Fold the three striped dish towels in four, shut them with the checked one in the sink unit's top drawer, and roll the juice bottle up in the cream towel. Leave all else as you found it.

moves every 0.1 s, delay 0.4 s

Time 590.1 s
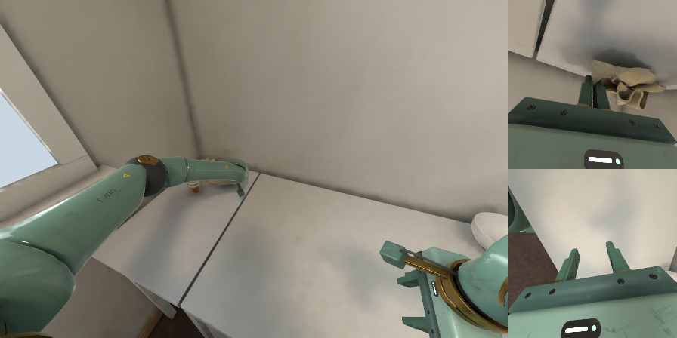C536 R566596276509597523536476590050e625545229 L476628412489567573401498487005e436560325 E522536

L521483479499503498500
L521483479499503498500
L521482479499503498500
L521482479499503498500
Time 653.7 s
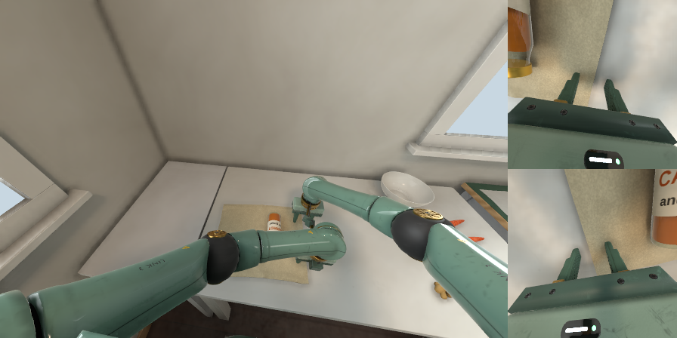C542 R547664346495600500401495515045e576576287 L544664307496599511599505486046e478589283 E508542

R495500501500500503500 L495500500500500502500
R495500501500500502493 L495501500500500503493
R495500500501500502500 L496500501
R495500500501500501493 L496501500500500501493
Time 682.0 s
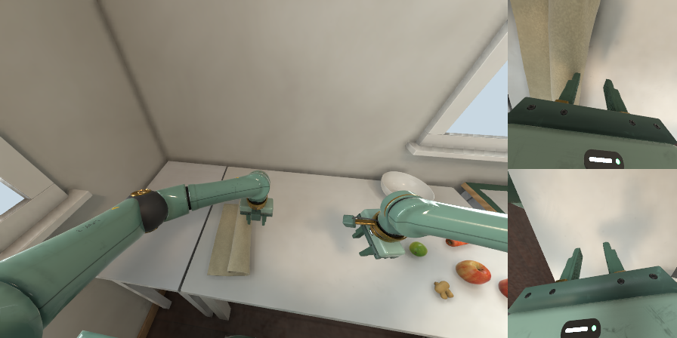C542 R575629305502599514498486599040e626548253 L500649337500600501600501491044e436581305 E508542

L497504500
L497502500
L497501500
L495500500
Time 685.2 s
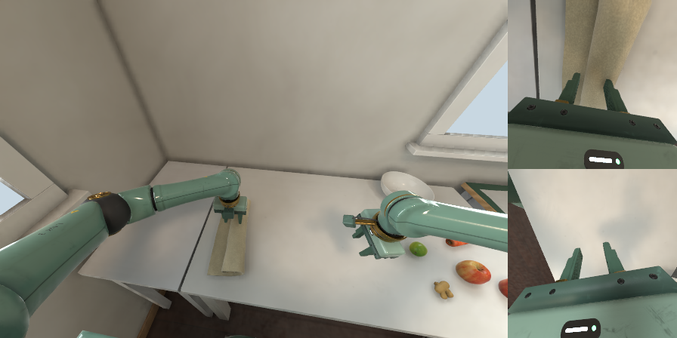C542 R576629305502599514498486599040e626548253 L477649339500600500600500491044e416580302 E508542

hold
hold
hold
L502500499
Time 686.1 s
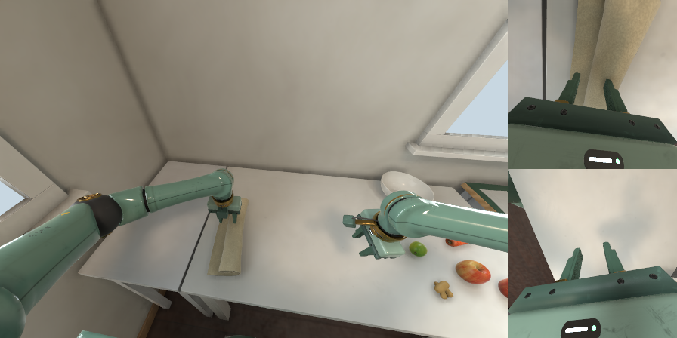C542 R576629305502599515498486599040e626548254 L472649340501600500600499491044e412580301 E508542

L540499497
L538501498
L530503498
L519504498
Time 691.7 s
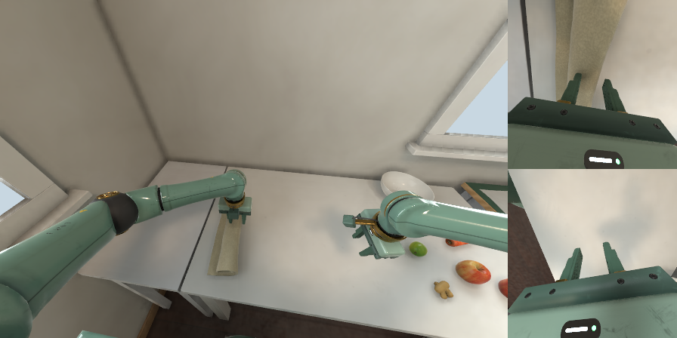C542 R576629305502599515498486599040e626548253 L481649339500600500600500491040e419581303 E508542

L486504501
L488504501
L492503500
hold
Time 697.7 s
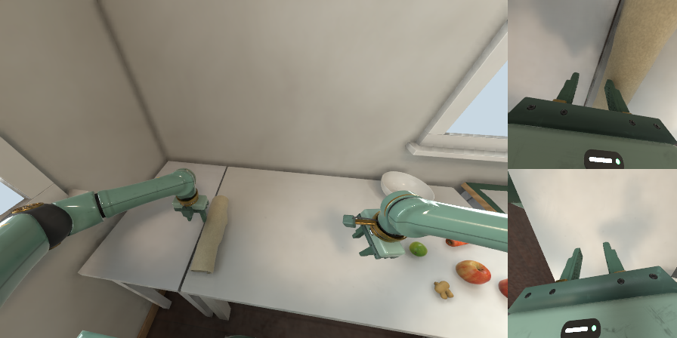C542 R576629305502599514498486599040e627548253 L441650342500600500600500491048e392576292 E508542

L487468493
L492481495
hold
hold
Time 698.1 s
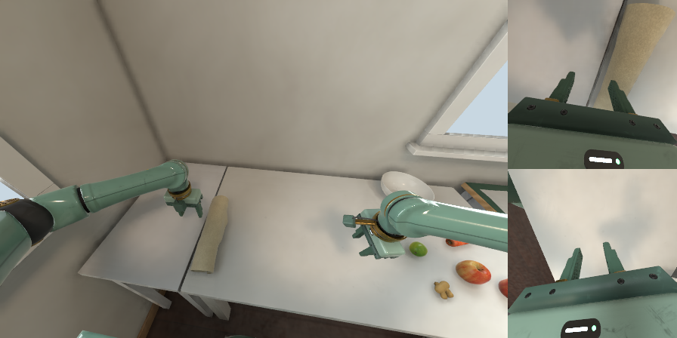C542 R576629305502599514498486599040e627548253 L437639341500600501600500491062e387570291 E508542

L500499500
hold
hold
hold
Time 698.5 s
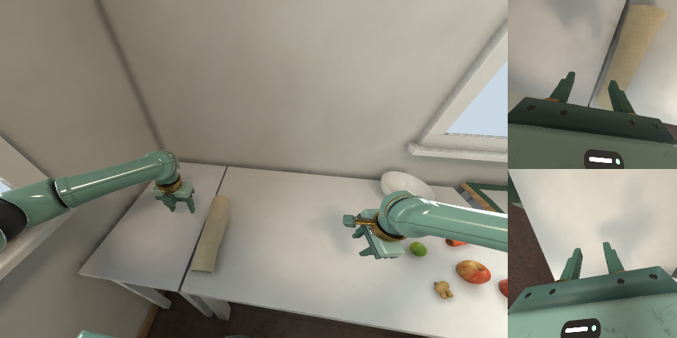C542 R576629305502599515498486599040e627548253 L433630339500600501600500491062e382565289 E508542

hold
hold
hold
hold
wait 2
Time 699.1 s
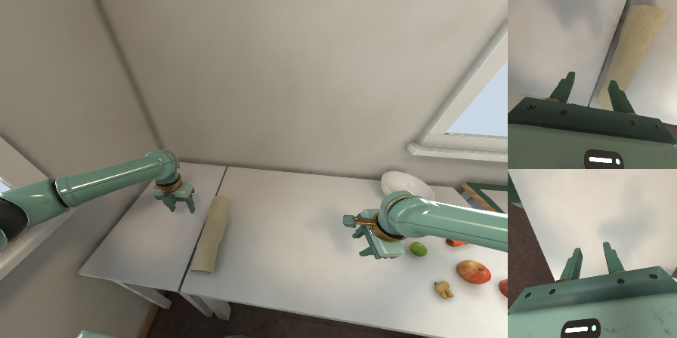C542 R576629305502599514498486599040e627548253 L433630339500600500600500491062e383565289 E508542

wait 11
R500496496500500500518 L496492493501501500511
R500492493501500500536 L491483486503503499523
R499491492 L489480482504504499500
R499491491501500499515 L489481481503504500508
R500492492 L490484481503505500500
R500492492501501500512 L490486480503506500509
R499492491501502500500 L489488478503506500500
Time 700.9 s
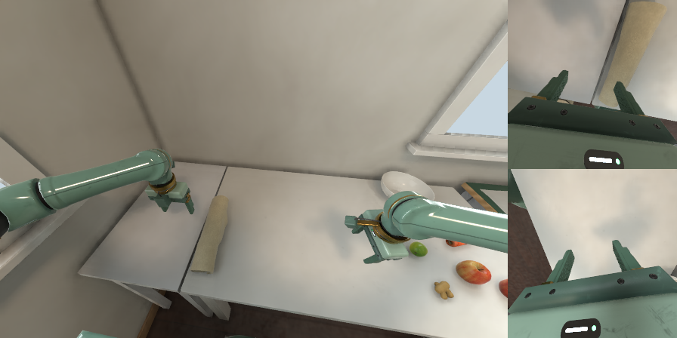C542 R575627303501599515497485599076e627548252 L431626336501600503599500488085e379563286 E508542

R499492491501502500512 L489489477504506500508
R499492491 L490490478504506500500
R500492492500501500500 L491490479503506500500
R500495495 L494493487
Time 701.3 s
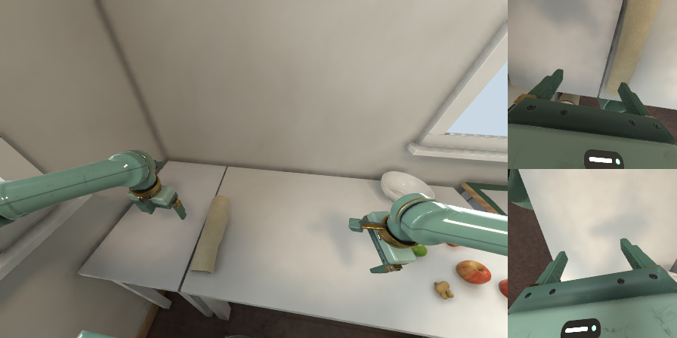C542 R575623300502599517498483599098e629546249 L427619327501600509598501480102e371558278 E508542

L498497496500501500500
L500500500
hold
hold
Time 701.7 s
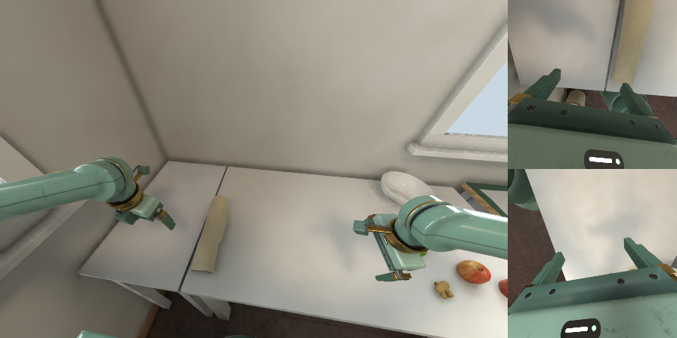C542 R575620296503598517500483598110e630545246 L422615318502599514596502472110e365551268 E508542

hold
R500500500
hold
hold
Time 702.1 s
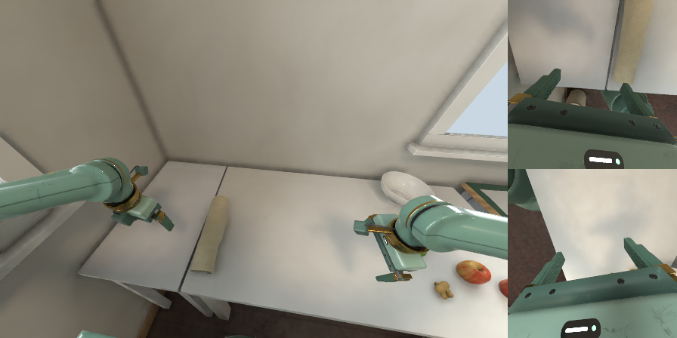C542 R575620296503598517500483599110e630545246 L422615318502599514596502472110e364551266 E508542

hold
hold
hold
hold
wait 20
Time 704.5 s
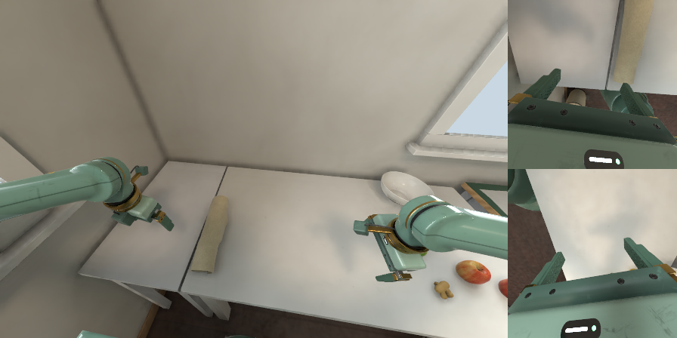C542 R575620296503598517500483599110e630545246 L422615318502599514596502472110e364551267 E508542

hold
hold
hold
hold
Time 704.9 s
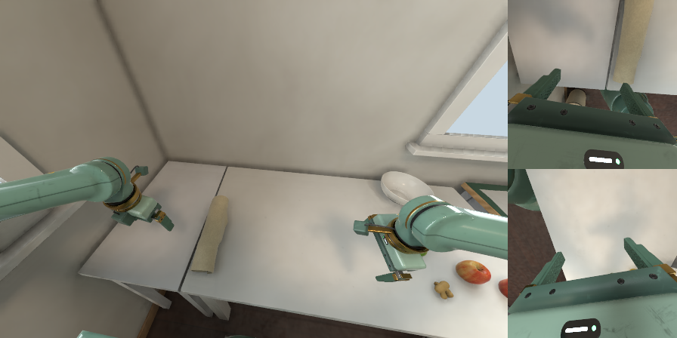C542 R575620296503598517500483599110e630545246 L422615318502599514596502472110e364551267 E508542

hold
hold
hold
hold
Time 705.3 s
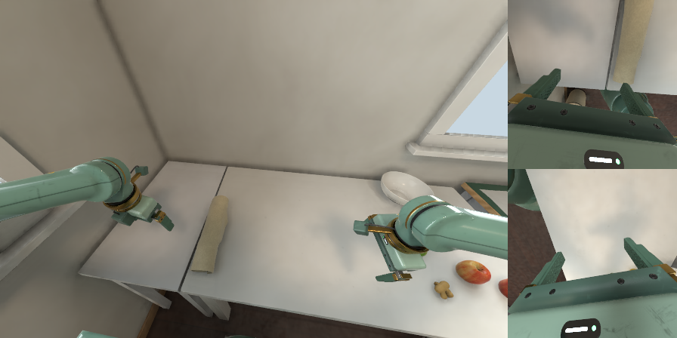C542 R575620296503598517500483599110e630545246 L422615318502599514596502472110e364551267 E508542

hold
hold
hold
hold
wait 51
done
